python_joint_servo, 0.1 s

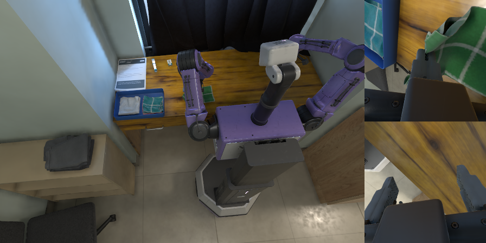R joints 167 24 5 115 -8 -62 -29, 452 -275 213, 4 7 -100, 86 -50 0, 90. L joints 136 6 18 108 -43 -72 78, 469 279 89, 0 58 -81, 0 -81 -58, 3. Torso joints 667. Base. Camera -342 318 1179, 47 0 -88, -8 -100 -4
right.servo_j([2.912, 0.412, 0.083, 2.010, -0.147, -1.080, -0.504])
right.gripper.move(0.090)
left.servo_j([2.377, 0.098, 0.313, 1.889, -0.753, -1.253, 1.369])
left.gripper.move(0.003)
torso.move(0.667)
base.move(0.000, 0.000, 0.000)

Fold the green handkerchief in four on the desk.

right.servo_j([2.912, 0.412, 0.083, 2.010, -0.146, -1.081, -0.504])
left.servo_j([2.324, -0.080, 0.336, 1.815, -0.652, -1.375, 1.470])
left.gripper.move(0.000)
